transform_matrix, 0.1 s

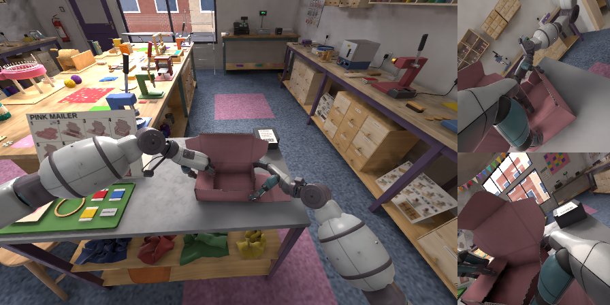R 647 -86 43, 3 91 -41, 100 -3 1, 119, tips 22 -25 145, 31 140 144, 7 140 149. L 653 106 69, 25 -12 -96, 4 99 -12, 26, tips 22 -27 153, 22 -92 154, 9 -54 91. Base. Head 0 42. Camera 196 0 605, 74 0 -67, 0 -100 0
right matrix: 0.007 1.000 0.030 0.647 0.415 -0.030 0.909 -0.086 0.910 0.006 -0.415 0.043; gripper: 0.119; thumb: 0.022 -0.025 0.145; index: 0.031 0.140 0.144; middle: 0.007 0.140 0.149
left matrix: -0.966 0.037 0.255 0.653 0.005 0.992 -0.122 0.106 -0.257 -0.117 -0.959 0.069; gripper: 0.026; thumb: 0.022 -0.027 0.153; index: 0.022 -0.092 0.154; middle: 0.009 -0.054 0.091
base: 0.000 0.000 0.000
head: 0.000 0.733

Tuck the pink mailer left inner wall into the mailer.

right matrix: 0.020 1.000 0.019 0.647 0.415 -0.026 0.909 -0.085 0.909 -0.010 -0.416 0.041; thumb: 0.022 -0.004 0.151; index: 0.029 0.122 0.150; middle: 0.006 0.127 0.151
left matrix: -0.967 0.036 0.252 0.654 0.032 0.999 -0.019 0.106 -0.253 -0.010 -0.967 0.065; gripper: 0.010; thumb: 0.022 -0.030 0.153; index: 0.022 -0.087 0.154; middle: 0.009 -0.054 0.087
